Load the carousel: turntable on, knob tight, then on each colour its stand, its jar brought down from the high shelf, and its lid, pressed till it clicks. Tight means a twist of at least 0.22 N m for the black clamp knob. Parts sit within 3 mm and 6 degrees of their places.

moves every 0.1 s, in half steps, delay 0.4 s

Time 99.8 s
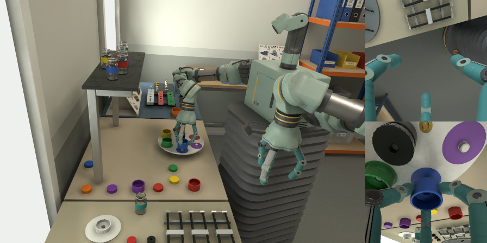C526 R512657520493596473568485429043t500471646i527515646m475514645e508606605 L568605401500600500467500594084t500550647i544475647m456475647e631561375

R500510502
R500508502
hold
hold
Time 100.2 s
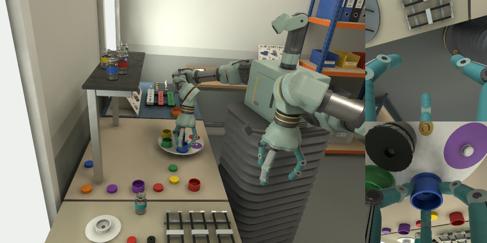C526 R512660520493596474568486428043t500471646i527515646m475514645e509608604 L568605401500600500467500594084t500550647i544475647m456475647e631561375

R502502502
hold
hold
Rt500510497i486492495m513493496 L488504512t500495500i496502500m504503500
R500500500t500499500i500500501m501500500 L471512522
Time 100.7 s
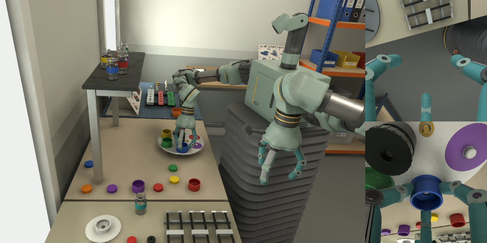C526 R512661520493596474569486429043t500471646i527515646m475514645e509608604 L568605401500600500467500594084t500550647i544475647m456475647e631561375

R500498500t500499500i501501500m499501500 L443524540t500495500i496502500
R500494500t500498500i502501500m498501500 L421534553502500502500t500495499i493504499m507504499
R500478502t500497500i503502500m497502500 L404544564t500499500i499501500m501500500e387470514
R501458506t500492500i506504500m493505500 L397548569
R499430522502500500500t500487500i511507500m490506500 L395550571502500502500
R498412545506500499500t500490500i508505500m491506500 L395550573
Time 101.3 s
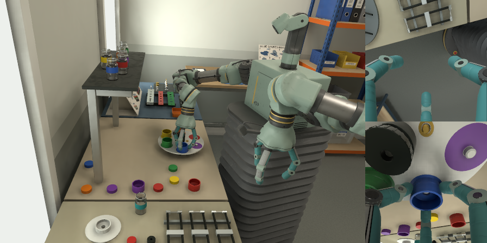C526 R512661519493596475568486428047t500469646i529516646m473515646e509608604 L562607404501600500467500594076t500545647i540477647m460477647e622558375

R496406573510500497500 L393550575505500503500
R495410596512500496500 L393550575
R494416614513500494500 L393550575
R494422620515500494500 L393550575503500504500
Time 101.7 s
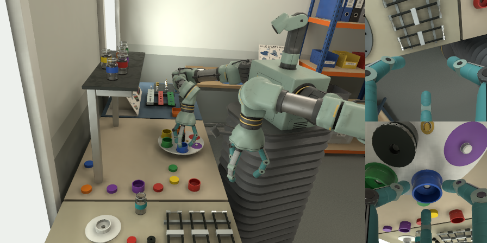C526 R511654521493597475568486428065t500459646i536520647m466520646e508603606 L545615415501600501467499594073t500545647i539478647m461478647e602554378

R497424622515500494500 L393550575503500504500
R501424621515500494500 L395550573
R503424621514500496500 L395552571503500504500
R503424621514500496500 L397554571503500504500
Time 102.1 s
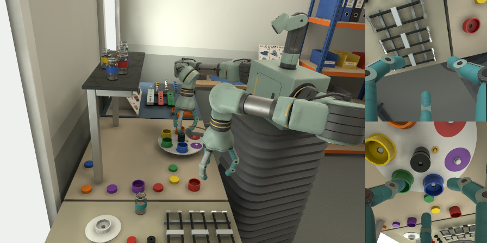C526 R510640536495598481568490428073t500456646i539522646m462522646e513591619 L527624427500600503467498594074t500545647i539478647m461477647e582557386

R503424621514500496500 L396556569503500504500
R505424621514500496500 L398558569503500506500
R505426621512500496500 L398562565503500506500
R504426619510500499500 L400566562503500506500
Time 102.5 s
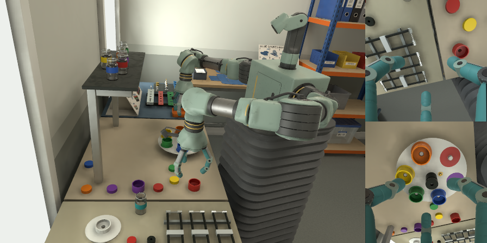C526 R509628557498599489568494427073t500456646i539522646m462522646e524582633 L510633439499600504467496594074t500545647i539478647m461477647e564562396

R505432610508500499500 L401572556
R506440598508500499500 L404576550503500504500
R504454574 L412574538503500504500
R503466552 L423570529
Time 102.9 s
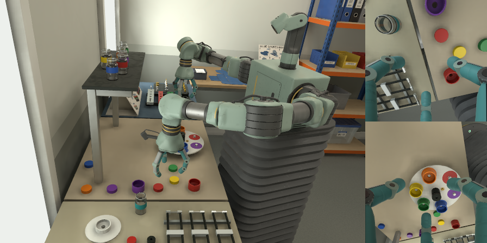C526 R510615579500600496568498427073t500456646i539522646m462522646e537577643 L490644451498600506467494594074t500545647i539478647m461477647e550570410

R504480528 L444554516501500504500
L461540507501500504500
L480520503
hold
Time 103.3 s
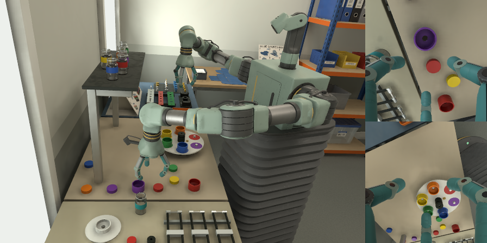C526 R510607593500600499568499426073t500456646i539522646m462522646e546576647 L476655458497600507467493594074t500545647i539478647m461477647e540581426

hold
hold
L504498497
hold
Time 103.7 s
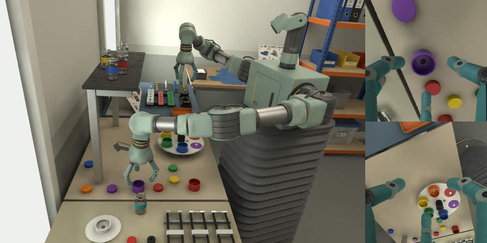C526 R510605595500600500568500426073t500456646i539522646m462522646e546576648 L470662460496600507467492594074t500545647i539478647m461477647e537586432

hold
hold
R503496495 L506498497
L505498495
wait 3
